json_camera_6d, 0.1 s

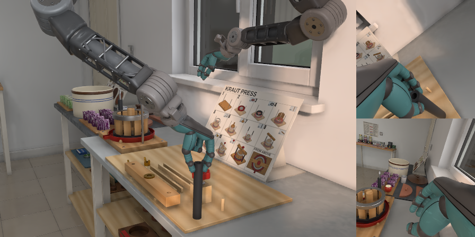R 100 -175 1448, -45 86 25, -28 -40 87, 20, tips 15 29 124, 23 64 125, 6 64 126, -10 40 66. L 49 120 891, -1 97 24, -88 10 -47, 13, tips 15 -32 124, 24 -61 126, 7 -59 125, -10 -41 58. Base. Camera 466, 0 -97 -22
{"right": {"position": [0.100, -0.175, 1.448], "rotation": [-0.849, -0.318, -0.422, -0.281, -0.404, 0.870], "gripper": 0.020, "thumb": [0.015, 0.029, 0.124], "index": [0.023, 0.064, 0.125], "middle": [0.006, 0.064, 0.126], "ring": [-0.010, 0.040, 0.066]}, "left": {"position": [0.049, 0.120, 0.891], "rotation": [0.478, 0.213, -0.852, -0.878, 0.105, -0.467], "gripper": 0.013, "thumb": [0.015, -0.032, 0.124], "index": [0.024, -0.061, 0.126], "middle": [0.007, -0.059, 0.125], "ring": [-0.010, -0.041, 0.058]}, "base": [0.000, 0.000, 0.000]}

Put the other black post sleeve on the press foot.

{"right": {"position": [0.100, -0.175, 1.448], "rotation": [-0.849, -0.318, -0.422, -0.281, -0.404, 0.870], "gripper": 0.020, "thumb": [0.015, 0.029, 0.124], "index": [0.024, 0.063, 0.125], "middle": [0.006, 0.065, 0.126], "ring": [-0.010, 0.040, 0.066]}, "left": {"position": [0.049, 0.116, 0.889], "rotation": [0.478, 0.213, -0.852, -0.878, 0.104, -0.467], "gripper": 0.000, "thumb": [0.017, -0.051, 0.117], "index": [0.022, -0.049, 0.122], "middle": [0.006, -0.050, 0.121], "ring": [-0.010, -0.042, 0.057]}, "base": [0.000, 0.000, 0.000]}
